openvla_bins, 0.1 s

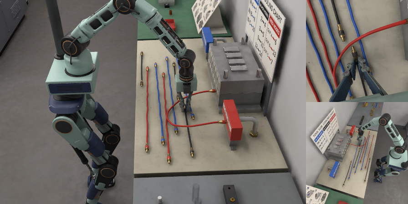R 154 27 1710, 3 75 66, 100 -5 2, 9. Base. Camera 1095, -3 -79 -61

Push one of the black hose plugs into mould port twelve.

128 126 127 128 128 128 0 128 128 128
